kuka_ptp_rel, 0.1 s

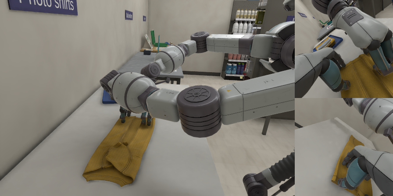R joints 119 49 -108 99 116 -43 -51, 704 -131 27, 1 1 -100, 9 100 1, 52, tips 21 22 153, 30 94 154, 6 94 154. L joints 102 11 -77 60 101 -65 -56, 828 -146 26, 0 -1 -100, 10 99 -1, 52, tips 21 -21 153, 30 -94 155, 6 -94 155. Torso joints 402. Base. Camera 643 790 494, 7 -93 -36, -100 -9 3

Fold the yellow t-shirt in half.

R: PTP_REL {A1 -0.13, A2 -0.03, A3 0.01, A4 -0.05, A5 -0.06, A6 0.07, A7 -0.03}
R: GRIP(51.7)
L: PTP_REL {A1 -0.06, A2 0.00, A3 0.01, A4 -0.02, A5 -0.02, A6 0.03, A7 -0.05}
L: GRIP(51.8)
